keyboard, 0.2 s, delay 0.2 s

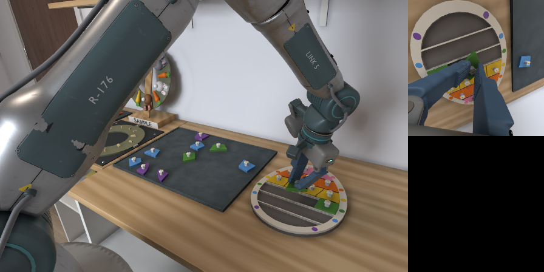R 209 425 593, -15 96 24, -33 -28 90, 13. Base. Camera 496, -3 43 90, 100 7 0

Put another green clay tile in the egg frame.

> d8 f5 s2 e7 x4
